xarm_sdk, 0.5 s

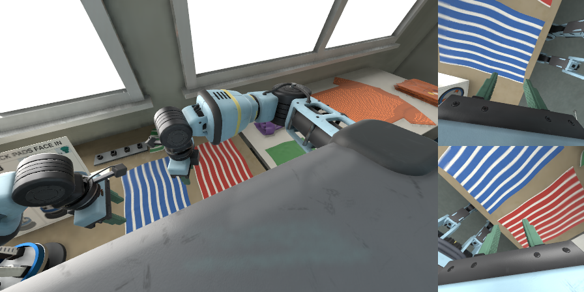R 348 -41 1006, 1 0 -100, 89 -46 1, 48. L 328 175 989, 0 -9 -100, -100 -7 1, 56. Base. Head -25 50. Camera 88 -32 1434, 58 -27 -77, -42 -91 0
right.set_servo_cartesian([348.0, -41.4, 1005.5, 179.4, -0.2, 62.9])
right.set_gripper_position(369)
left.set_servo_cartesian([327.6, 175.5, 988.8, 179.5, -5.2, -86.1])
left.set_gripper_position(431)
base.move(0.0, 0.0, 0.0)
head.move(-24.9, 50.1)

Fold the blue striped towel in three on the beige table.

right.set_servo_cartesian([306.7, -9.9, 935.7, 179.4, 0.0, 78.6])
right.set_gripper_position(346)
left.set_servo_cartesian([284.8, 214.8, 913.3, 180.2, 6.0, -89.3])
left.set_gripper_position(352)
head.move(-24.8, 50.1)
